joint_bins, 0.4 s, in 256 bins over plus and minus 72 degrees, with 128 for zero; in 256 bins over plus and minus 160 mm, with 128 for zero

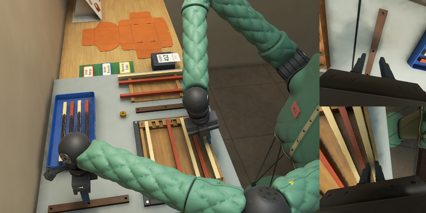R joints 133 20 -122 118 -42 65 163, 548 37 65, -25 2 -97, -97 3 25, 13. L joints 108 27 -106 66 -73 89 36, 980 189 76, 0 0 -100, -2 -100 0, 40. Torso joints 448. Camera 865 814 966, -14 -73 -67, -98 18 0

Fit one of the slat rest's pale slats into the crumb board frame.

126 128 127 129 126 125 128 16 128 128 128 128 128 128 128 92 128
